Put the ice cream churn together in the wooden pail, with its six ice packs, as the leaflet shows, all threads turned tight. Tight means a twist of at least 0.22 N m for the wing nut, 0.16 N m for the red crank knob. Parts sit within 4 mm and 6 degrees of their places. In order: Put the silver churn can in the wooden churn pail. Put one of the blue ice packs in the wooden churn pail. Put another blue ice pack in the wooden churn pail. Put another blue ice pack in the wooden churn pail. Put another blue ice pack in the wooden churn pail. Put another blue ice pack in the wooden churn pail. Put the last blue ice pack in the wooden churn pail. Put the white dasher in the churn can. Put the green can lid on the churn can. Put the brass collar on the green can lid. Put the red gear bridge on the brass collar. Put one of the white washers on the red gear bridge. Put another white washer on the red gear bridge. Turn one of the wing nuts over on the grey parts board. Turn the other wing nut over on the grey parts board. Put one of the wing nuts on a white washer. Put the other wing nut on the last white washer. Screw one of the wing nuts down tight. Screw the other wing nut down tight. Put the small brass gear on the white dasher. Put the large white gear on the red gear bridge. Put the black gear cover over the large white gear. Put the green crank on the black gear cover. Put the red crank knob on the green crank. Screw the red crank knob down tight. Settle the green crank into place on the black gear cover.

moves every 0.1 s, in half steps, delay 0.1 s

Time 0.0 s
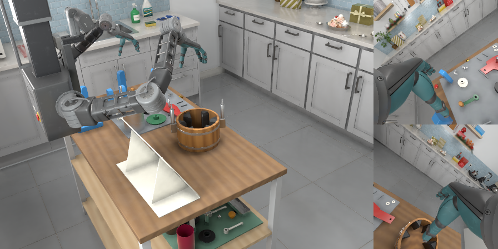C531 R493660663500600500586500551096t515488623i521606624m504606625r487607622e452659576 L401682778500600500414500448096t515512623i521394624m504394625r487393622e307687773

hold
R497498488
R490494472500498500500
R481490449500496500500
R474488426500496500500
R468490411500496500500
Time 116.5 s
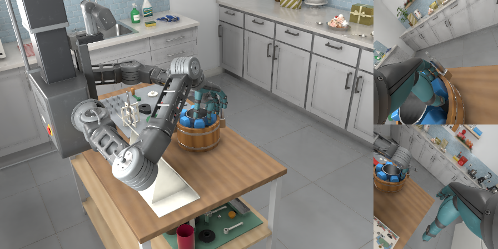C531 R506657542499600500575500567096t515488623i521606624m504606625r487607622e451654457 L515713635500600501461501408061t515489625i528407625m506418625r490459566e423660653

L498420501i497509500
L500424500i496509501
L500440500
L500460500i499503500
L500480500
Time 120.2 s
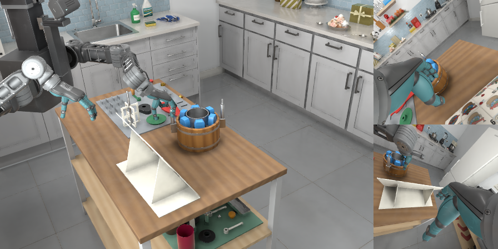C531 R388657544500600501600500494096t515488623i521606624m504606625r487607622e290654523 L461695604500600500407500463056t515489625i524418625m506418625r490459566e408652681

hold
L496498507500508500500t500494500i500507500m500507500
L491494519500516500500t500489500i500512500m500512500
L484492532500526500500t500489500i500512500m500512500
L476492540500532500500t500489500i500512500m500512500
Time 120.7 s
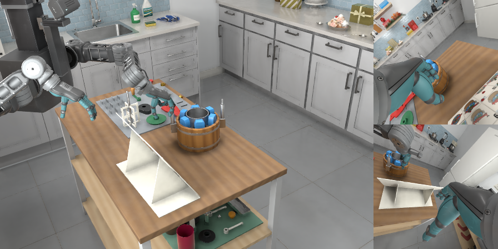C531 R388657544500600501600500494096t515488623i521606624m504606625r487607622e289654523 L459694608501600500404501474037t515480625i524429626m506428625r490459566e412652690

L474494545500536500500t500491500i500505500m500505500
L473496543501536502500t500496500i500504500m500505500
L474496541501536502500m500501500
L474496539501538502500t500495498i500505499m500504499r500500499e513494573
L476496538501538502500t500499500i500501500m500501500r500501500e509494572
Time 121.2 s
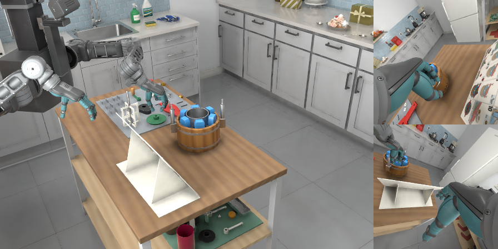C531 R388657544500600501600500494096t515488623i521606624m504606625r487607622e289654523 L451693619501600501400501508022t515472624i524436625m506435625r490459566e419652713

L478496538500536500500t500499500
L479498535500536500500r500500501
L478498533501536502500
L480498533501536502500
L482496532500536500500
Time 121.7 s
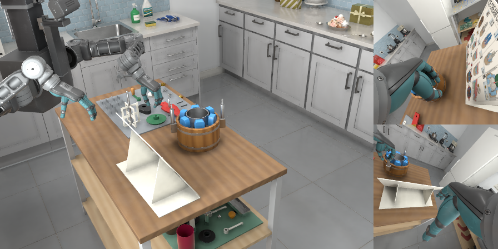C531 R388657544500600501600500494096t515488623i521606624m504606625r487607622e290654523 L446692629501600501409500542020t515471624i524436626m506436625r490460566e419654731

L482498530498538501500
L482500530499538502500
L482498530501536502500
L482498530500536500500e488502545
L483500528500536500500
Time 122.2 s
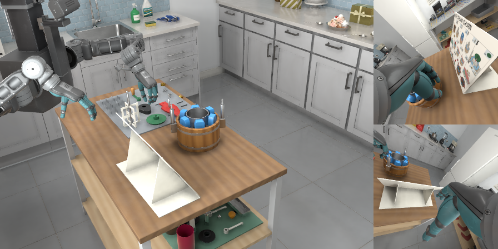C531 R388657545500600501600500494096t515488623i521606624m504606625r487607622e290654523 L441691637501600500427500568020t515471624i524436626m506436625r490460566e417656742

L483500528501536502500
L483500528501536502500
L484498530500536500500
L484498530500538500500
L483500528500538500500
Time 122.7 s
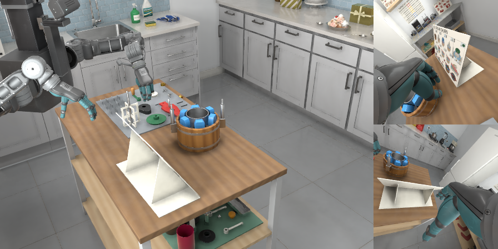C531 R388657545500600501600500494096t515488623i521606624m504606625r487607622e289654523 L436691645501600500458500591020t515471624i524436626m506436625r490460566e412659756

L483500528500536500500
L483500528501536502500
L481500528501536502500
L481500528500538500500e489502520
L482500530500538500500
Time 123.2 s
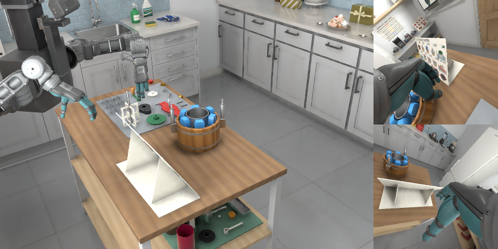C531 R388657544500600501600500494096t515488623i521606624m504606625r487607622e289654523 L430691653501600500492500600020t515471624i524436626m506436625r490460566e409661762

L484500530500536500500
L482502532501536502500
L480500533501536502500
L480502533502536499500
L480502533502538499500
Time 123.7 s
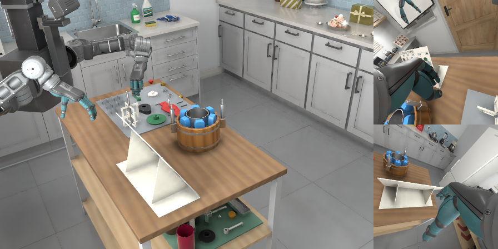C531 R388657545500600501600500494096t515488623i521606624m504606625r487607622e289654523 L425691662501600500526500596020t515471624i524436626m506436625r490460566e406663766

L478502533500538500500
L477502536500536500500
L476504538501536502500
L476506540501538502500e491500513
L476506540502538499500
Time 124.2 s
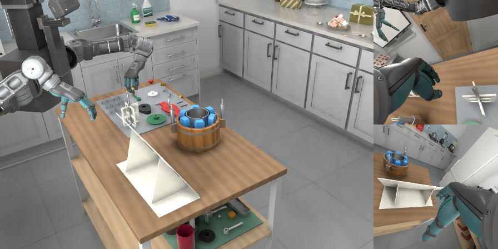C531 R388657544500600501600500494096t515488623i521606624m504606625r487607622e289654523 L419692672500600499559500581020t515471624i524436626m506436625r490460566e404665770

L475506543502536499500
L473510543501536502500
L476512540501534502500
L483518528500524500500
L489522514502514499500
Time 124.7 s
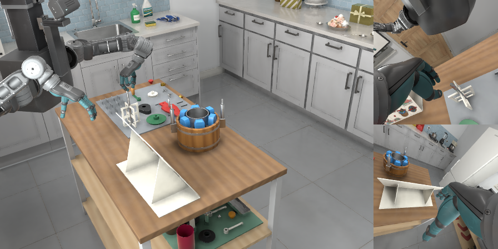C531 R388657545500600501600500494096t515488623i521606624m504606625r487607622e290654523 L412695682501600499581500559020t515471624i524436626m506436625r490460566e401667774

L495516506502508499500
hold
hold
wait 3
L501500498
hold
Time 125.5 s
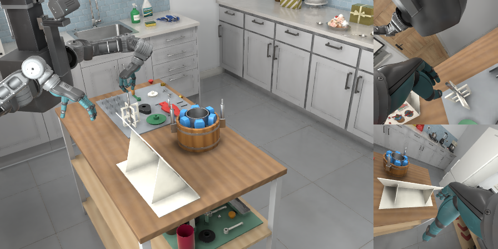C531 R388657545500600501600500494096t515488623i521606624m504606625r487607622e290654523 L412697683501600500583499556020t515471624i524436626m506436625r490460566e401667773

hold
hold
L498522499
L497546497
L498568499e492518507
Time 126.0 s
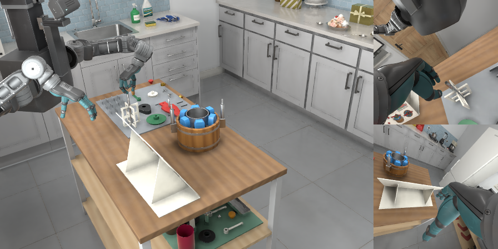C531 R388657545500600501600500494096t515488623i521606624m504606625r487607622e290654523 L412702682501600500583499556020t515471624i524436626m506436625r490460566e401669773

L498580501e490522507
L500578500500498500500e491522505
L500568500
L500550500500500500500
L500532500
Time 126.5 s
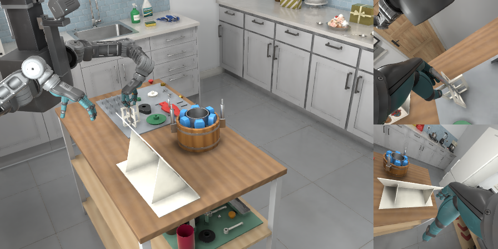C531 R388657545500600501600500494096t515488623i521606624m504606625r487607622e289654523 L411721682500600500582500557020t515471624i524436626m506436625r490460566e399675774

L500516500
hold
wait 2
Lt500494500i500505500m500505500
hold
Li500506500m500505500
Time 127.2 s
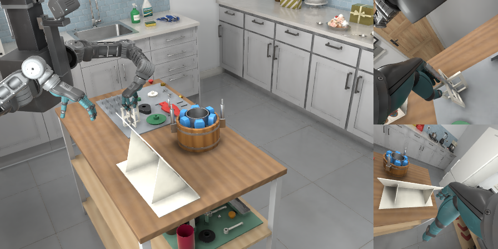C531 R388657545500600501600500494096t515488623i521606624m504606625r487607622e289654523 L411723682500600500582499557016t515469625i524438626m506438625r490460566e398675774

Lt500495500i500506500m500505500
Lt500495500i500506500m500505500
Lt500495500i500506500m500505500
Li500502500m500506500
Lt500494498i499504498m500503498r500500499
